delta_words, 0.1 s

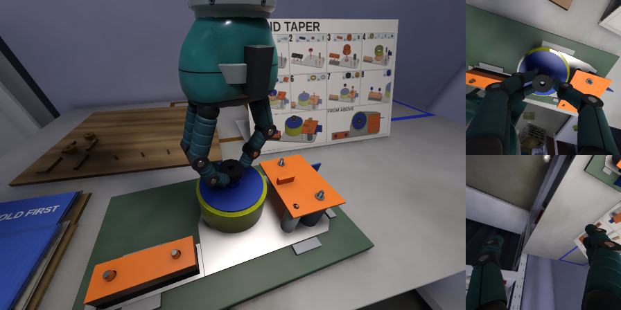R 331 -20 6, 26 94 22, -66 0 75, 126, tips 0 -75 146, 12 74 147, -12 74 147. L -1 143 149, -1 100 -1, 86 1 51, 23, tips 0 21 145, 12 -19 147, -12 -19 146. Base. Head 28 40. Camera 255, 0 64 77, 100 0 0

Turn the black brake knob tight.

R left 1 near 1 L left 3 up 1 near 2 cw 28 close 15t500466481i500527488m500524489 B500500500 E500500
